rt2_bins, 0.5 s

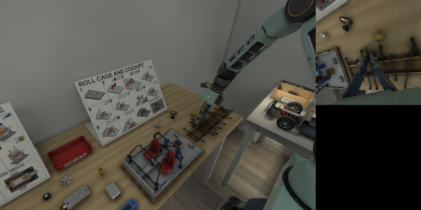R 478 -184 32, 13 29 -95, 1 -96 -30, 11. Base. Camera 170 442 596, 57 -58 -59, -69 -72 4

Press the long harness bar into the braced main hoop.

0 129 129 126 177 128 128 235 128 128 128
